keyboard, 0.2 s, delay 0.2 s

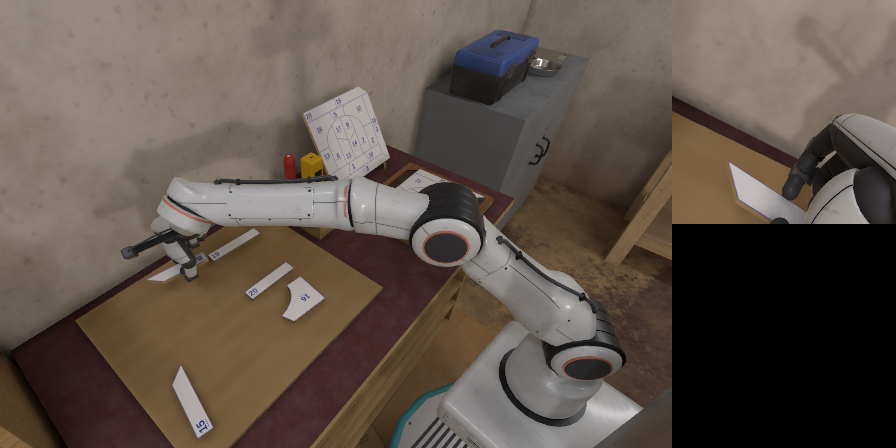R -342 672 585, -1 100 -2, -63 1 78, 11, tips 25 44 155, 25 89 156, 9 64 90, -14 60 80, -31 59 72. Base. Camera 744, 1 67 74, 100 -1 0

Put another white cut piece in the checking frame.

> d38 r6 w10 e8 x11
